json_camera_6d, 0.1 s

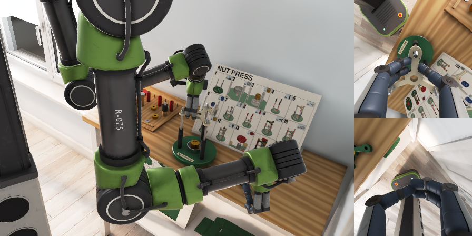R 198 237 854, -6 83 55, 26 55 -80, 0, tips 0 -4 128, 12 3 131, -12 5 130. L 51 -16 1115, -8 85 51, 14 -50 85, 11, tips 0 17 144, 12 -9 146, -12 -14 145. Base. Camera 770, 7 -84 -55
{"right": {"position": [0.198, 0.237, 0.854], "rotation": [0.964, -0.090, 0.249, 0.257, 0.546, -0.797], "gripper": 0.000, "thumb": [0.000, -0.004, 0.128], "index": [0.012, 0.003, 0.131], "middle": [-0.012, 0.005, 0.130]}, "left": {"position": [0.051, -0.016, 1.115], "rotation": [-0.986, -0.143, 0.083, 0.144, -0.499, 0.855], "gripper": 0.011, "thumb": [0.000, 0.017, 0.144], "index": [0.012, -0.009, 0.146], "middle": [-0.012, -0.014, 0.145]}, "base": [0.000, 0.000, 0.000]}

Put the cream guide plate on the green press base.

{"right": {"position": [0.198, 0.237, 0.854], "rotation": [0.964, -0.090, 0.249, 0.257, 0.547, -0.797], "gripper": 0.000, "thumb": [0.000, -0.004, 0.128], "index": [0.012, 0.004, 0.130], "middle": [-0.012, 0.005, 0.130]}, "left": {"position": [0.049, 0.008, 1.131], "rotation": [-0.986, -0.140, 0.084, 0.144, -0.499, 0.855], "gripper": 0.000, "thumb": [0.000, 0.002, 0.138], "index": [0.012, 0.004, 0.140], "middle": [-0.012, -0.005, 0.142]}, "base": [0.000, 0.000, 0.000]}
